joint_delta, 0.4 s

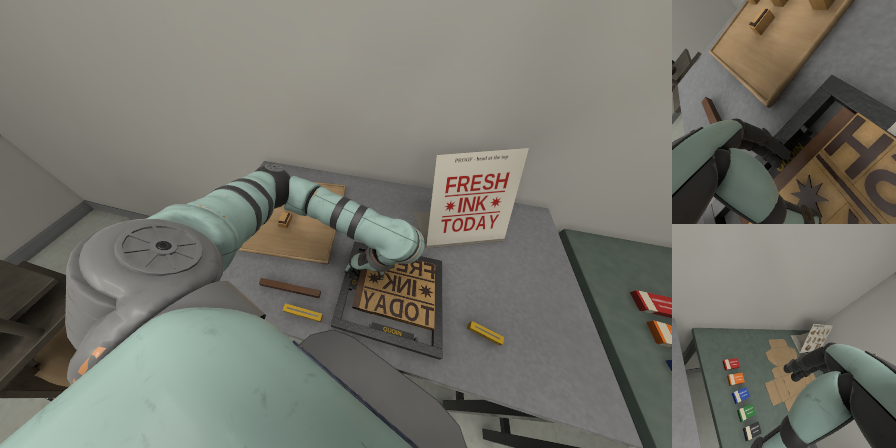R joints 154 79 -109 95 -128 131 -153, 399 -305 1459, 0 0 -100, 77 -64 0, 81, tips 13 -10 103, 18 89 104, 3 90 105. L joints 57 40 -75 114 117 -135 -115, 331 137 918, 9 -25 -96, 32 -91 27, 54, tips 13 -6 105, 18 -73 105, 4 -73 105. Torso joints 349. Base. Head 35 50. Camera 73 44 1473, 50 37 -78, 58 -81 -2

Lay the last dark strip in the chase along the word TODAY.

L522510497515525501511499t500500500i501500500 B500500500 E500500
